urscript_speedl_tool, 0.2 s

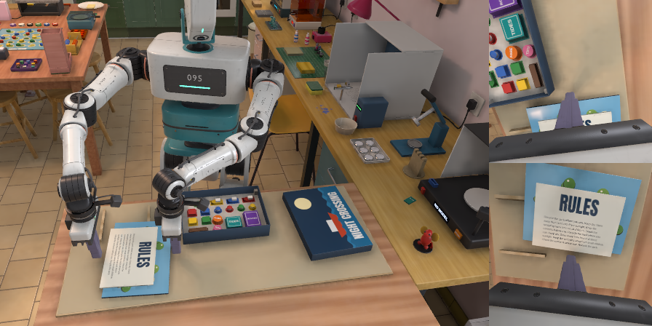R -373 886 716, 0 100 7, 11 7 -99, 0. L -154 886 740, 0 100 7, 10 7 -99, 0. Base. Camera 931, 3 61 79, 100 -5 0

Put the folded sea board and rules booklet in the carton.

speedl(in_tool([0.023, 0.006, 0.059, 0.03, 0.02, 0.04]), a=5) # right
rq_move(254) # right
speedl(in_tool([-0.011, 0.007, 0.054, 0.04, 0.02, -0.01]), a=5) # left
rq_move(255) # left
set_base([0.000, 0.000, 0.00])
